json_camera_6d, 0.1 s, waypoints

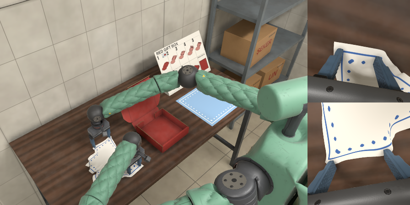R -290 208 1551, 1 74 67, -71 48 -52, 91. L -99 329 1418, 0 74 68, -70 48 -52, 59. Base. Camera 1214, 0 -74 -68
{"right": {"position": [-0.290, 0.208, 1.551], "rotation": [0.709, 0.472, -0.524, -0.705, 0.480, -0.521], "gripper": 0.091}, "left": {"position": [-0.099, 0.329, 1.418], "rotation": [0.710, 0.474, -0.520, -0.704, 0.482, -0.522], "gripper": 0.059}, "base": [0.000, 0.000, 0.000]}

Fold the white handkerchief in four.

{"right": {"position": [-0.290, 0.213, 1.557], "rotation": [0.708, 0.477, -0.521, -0.707, 0.476, -0.524], "gripper": 0.091}, "left": {"position": [-0.099, 0.332, 1.420], "rotation": [0.708, 0.471, -0.526, -0.706, 0.477, -0.523], "gripper": 0.059}, "base": [0.000, 0.000, 0.001]}
